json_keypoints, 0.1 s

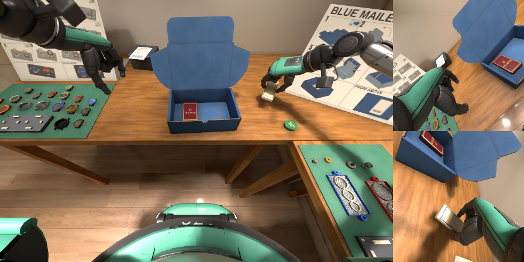R 562 -290 943, 26 -12 -96, 49 87 2, 22, tips 15 20 124, 15 71 125, 7 43 67, -10 40 60, -21 40 54. L 445 221 1056, -1 0 -100, -98 21 1, 39, tips 15 -9 124, 15 -84 125, 6 -43 74, -10 -40 66, -22 -39 60. Base. Head 0 48. Camera 136 0 1272, 56 0 -83, 0 -100 0
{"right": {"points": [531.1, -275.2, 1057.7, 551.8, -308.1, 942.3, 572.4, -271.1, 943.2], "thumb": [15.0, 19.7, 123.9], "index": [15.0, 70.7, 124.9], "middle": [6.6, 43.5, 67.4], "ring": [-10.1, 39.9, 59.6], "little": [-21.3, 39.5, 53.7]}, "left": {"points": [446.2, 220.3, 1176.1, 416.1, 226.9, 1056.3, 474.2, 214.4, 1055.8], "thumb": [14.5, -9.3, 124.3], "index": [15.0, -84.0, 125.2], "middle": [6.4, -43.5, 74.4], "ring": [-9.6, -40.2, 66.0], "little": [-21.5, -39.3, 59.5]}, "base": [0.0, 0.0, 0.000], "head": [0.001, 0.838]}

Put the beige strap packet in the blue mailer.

{"right": {"points": [529.4, -274.6, 1060.0, 553.3, -300.7, 944.5, 566.6, -276.8, 945.1], "thumb": [15.1, 24.9, 123.1], "index": [16.0, 64.7, 123.9], "middle": [6.6, 44.0, 65.4], "ring": [-10.1, 41.0, 58.6], "little": [-20.8, 39.6, 53.3]}, "left": {"points": [446.3, 220.3, 1175.9, 416.1, 226.9, 1056.2, 474.5, 214.4, 1055.7], "thumb": [14.7, -9.0, 124.3], "index": [15.0, -84.2, 125.2], "ring": [-9.7, -40.1, 66.1], "little": [-21.2, -38.6, 58.8]}, "base": [-0.1, 0.0, 0.000]}
